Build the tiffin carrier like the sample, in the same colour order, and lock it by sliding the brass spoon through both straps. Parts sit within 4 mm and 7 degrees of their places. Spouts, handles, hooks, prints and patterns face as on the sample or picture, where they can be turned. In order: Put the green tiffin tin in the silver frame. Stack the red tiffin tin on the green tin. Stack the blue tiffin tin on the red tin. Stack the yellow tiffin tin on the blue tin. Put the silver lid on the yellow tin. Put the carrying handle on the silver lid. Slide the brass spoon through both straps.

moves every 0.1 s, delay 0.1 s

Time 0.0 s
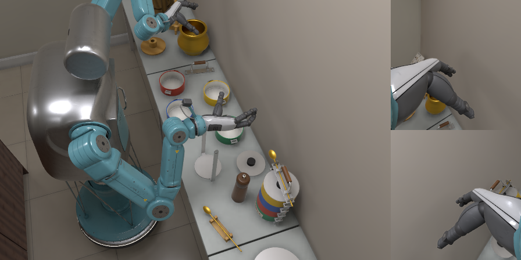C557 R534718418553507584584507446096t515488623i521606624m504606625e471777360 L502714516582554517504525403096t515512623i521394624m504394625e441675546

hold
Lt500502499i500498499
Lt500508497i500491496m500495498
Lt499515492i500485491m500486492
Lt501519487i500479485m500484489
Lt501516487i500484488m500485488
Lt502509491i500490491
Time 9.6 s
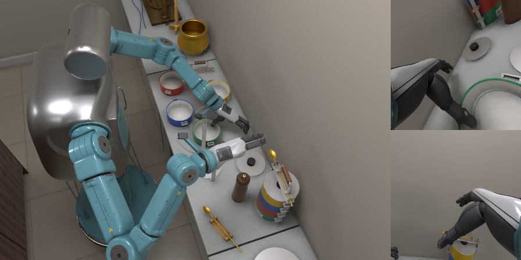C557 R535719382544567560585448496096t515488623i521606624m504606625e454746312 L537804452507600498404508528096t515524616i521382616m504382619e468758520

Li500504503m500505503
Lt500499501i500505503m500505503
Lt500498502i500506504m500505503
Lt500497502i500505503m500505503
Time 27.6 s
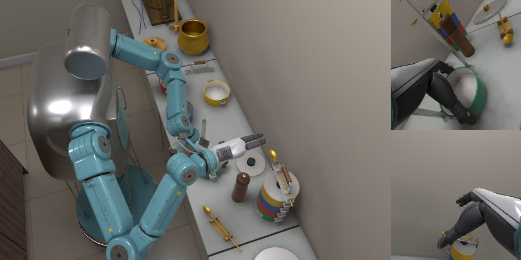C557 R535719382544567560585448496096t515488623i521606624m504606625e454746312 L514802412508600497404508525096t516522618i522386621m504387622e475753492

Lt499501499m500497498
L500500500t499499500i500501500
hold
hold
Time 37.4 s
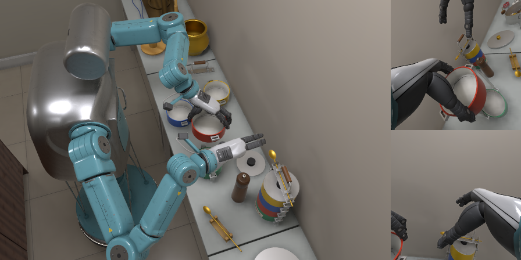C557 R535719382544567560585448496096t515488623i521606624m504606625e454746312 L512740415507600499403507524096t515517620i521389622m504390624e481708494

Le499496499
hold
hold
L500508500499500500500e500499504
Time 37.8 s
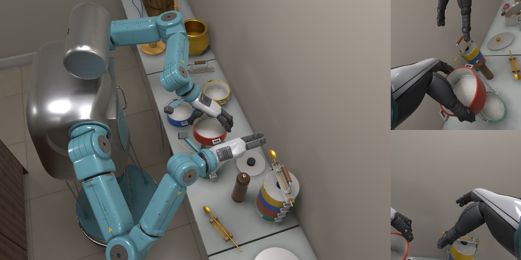C557 R535719382544567560585448496096t515488623i521606624m504606625e454746312 L513740412508600498403508524096t515517620i521389622m504390624e481705492

L501516500498500500500e500498505
L501523501t500485503i499517504e500499505
L500526500e501505503
L500524500
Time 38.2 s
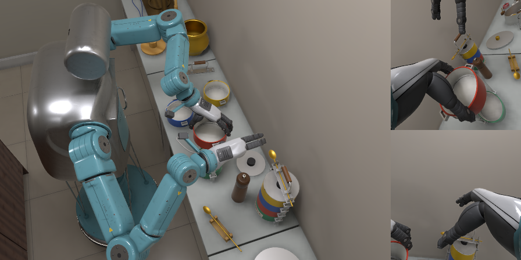C557 R535719383544567560585448496096t515488623i521606624m504606625e454746312 L514748412508600496403508524096t515517620i521389621m504390624e481705493

L500521500
L500523500
L500530500
L500538500t497486503i499517505e503528501
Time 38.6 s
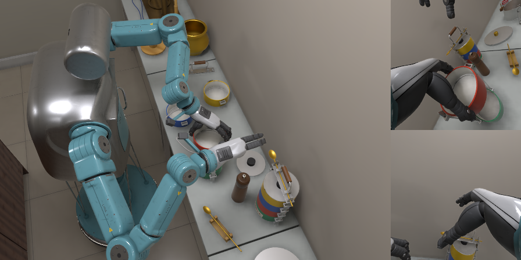C557 R535719382544567560585448496096t515488623i521606624m504606625e454746312 L514758412508600496403508524096t516517620i521389621m504390624e482710494

L500544500e502538501
L500546500e499548501
L500545500e496547500
L499539500e495539500
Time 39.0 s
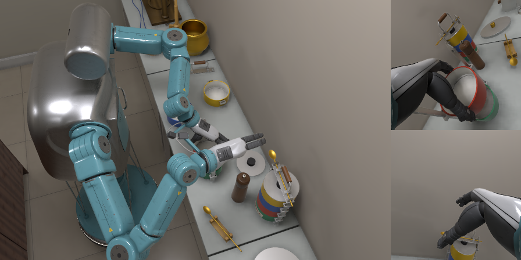C557 R535719382544567560585448496096t515488623i521606624m504606625e454746312 L514777412507600496403508524096t516517620i521389621m504390624e482725494

L500531500e494532500
L500521500e494524501
L500513500t498490502i499513504m501509501e496516501
L500506500t499497501i500504502m500503501
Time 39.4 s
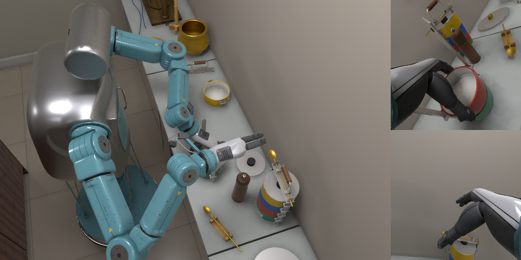C557 R535719382544567560585448496096t515488623i521606624m504606625e454746312 L514790412507600496403508524096t516517620i521389621m504390624e480740493

L500502500t500501500i500499500m500499500
Lt500502499i500499499m500499499
Lt500502499i500500499m500499499
Lt500502498i500499498m500498498
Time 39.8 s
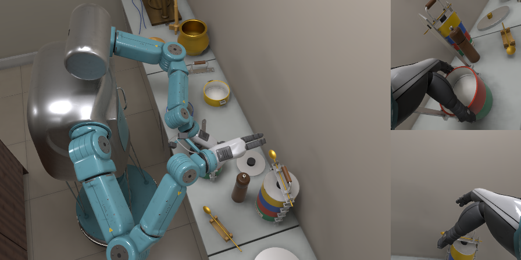C557 R535719382544567560585448496096t515488623i521606624m504606625e454746312 L514791412507600496403508524096t516519620i522386620m504388623e479742493

L500500500t500504497i500496497m500495496
Lt498504497m500495496
Lt500502499i500498499
Lm500499499
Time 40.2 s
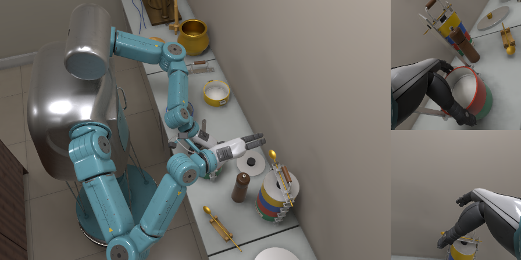C557 R535719382544567560585448496096t515488623i521606624m504606625e454746312 L514791412508600496403508524096t515523617i522383617m504383619e479742493

hold
hold
L500490500t499506496i500495496m500494495
L500480501t499503498i500498498m500497498
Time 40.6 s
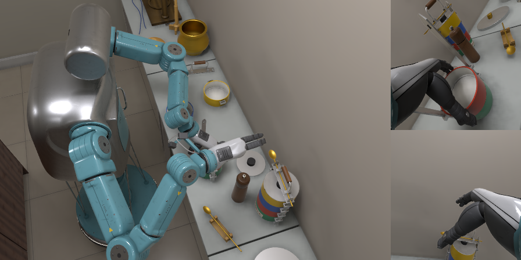C557 R535719382544567560585448496096t515488623i521606624m504606625e454746312 L513790412507600496403508524096t516523617i522383617m504383619e479742493

L499469503t499503498i500497498m500497498
L498463507500501501500t500500499
L495461514e504479515
L492464522500502500500e502479522
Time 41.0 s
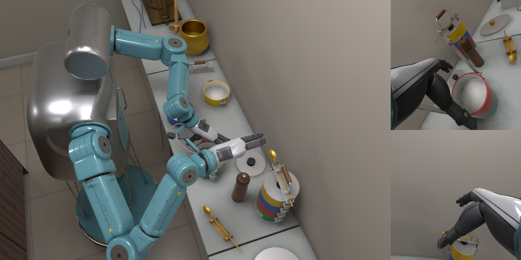C557 R535719382544567560585448496096t515488623i521606624m504606625e454746312 L513776414507600496403508525096t515527614i522379615m504379616e481736495

L490469529
L488474533501502500500
L487481534501502500500
L487489533501502501500
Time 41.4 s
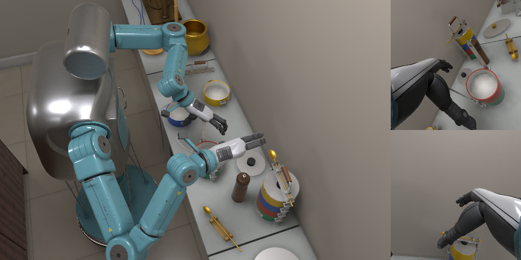C557 R535719382544567560585448496096t515488623i521606624m504606625e454746312 L508763427508600496404509528096t514527614i522379615m504379616e481729507

L486498533500502501500
L485505534500502500500e488502536
L484512534501502500500
L483519533501502501500
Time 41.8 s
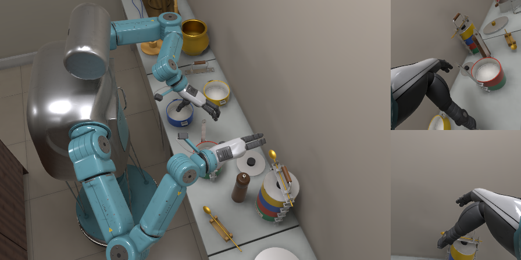C557 R535719382544567560585448496096t515488623i521606624m504606625e454746312 L502763442508600496405509531096t514527614i522379615m504379616e477729522

L482526534501502501500
L481532536501502500500
L480535536500503500500
L480536536500503501500
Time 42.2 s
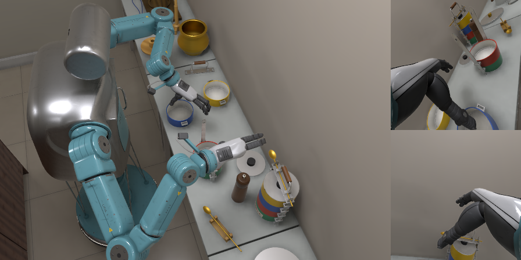C557 R535719382544567560585448496096t515488623i521606624m504606625e454746312 L494775457507600496406508534096t514527614i522379615m504379616e468736538

L481536535501502501500e460511537
L482535533501502500500e460507531
L487528524501502500500
L491520515
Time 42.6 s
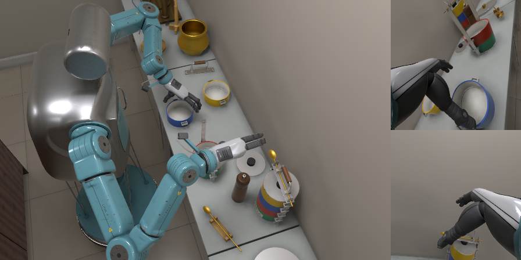C557 R535719382544567560585448496096t515488623i521606624m504606625e454746312 L487789470507600497407508537096t514527614i522379615m504379616e450741554

L496511507
L499504502500500500500
L501500500
hold
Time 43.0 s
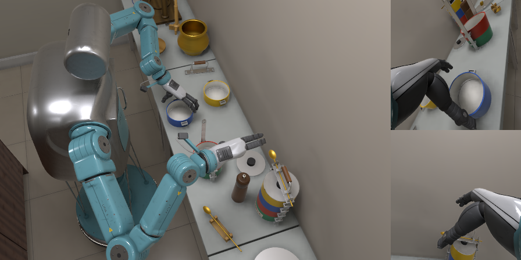C557 R535719382544567560585448496096t515488623i521606624m504606625e454746312 L485794474507600497408508538096t514527614i522379615m504379616e445743557

hold
hold
L500505500
L500511500
L500516500
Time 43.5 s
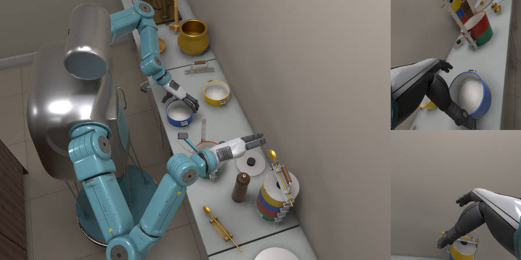C557 R535719382544567560585448496096t515488623i521606624m504606625e454746312 L485796474507600497408508538096t514527614i522379615m504379616e445743557

L500518500
L500516500
L500512500
L500506500
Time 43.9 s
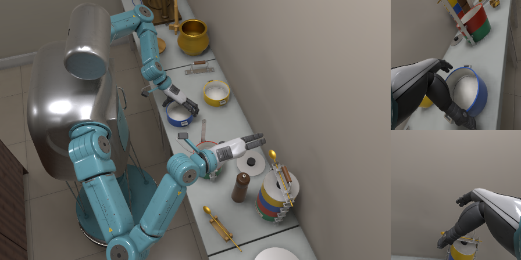C557 R535719382544567560585448496096t515488623i521606624m504606625e454746312 L485802474507600497408508538096t514527614i522379615m504379616e443747557

hold
hold
Lt502496503i500505504m500505504
L500500500
Lt501496503i500506504m500506504
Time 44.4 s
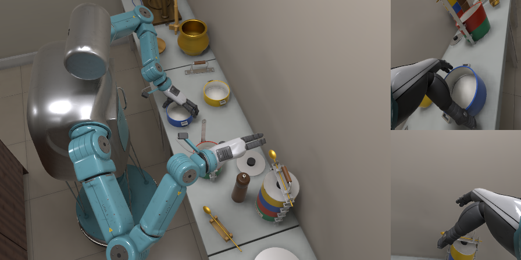C557 R535719382544567560585448496096t515488623i521606624m504606625e454746312 L485803474507600497408507538096t515525616i522381617m504381618e443748557

Li500507504m500506503
Lt500498501i500507504m500506503
Lt500498501i500504502m500505503
Lt500498502i499500500m500504503
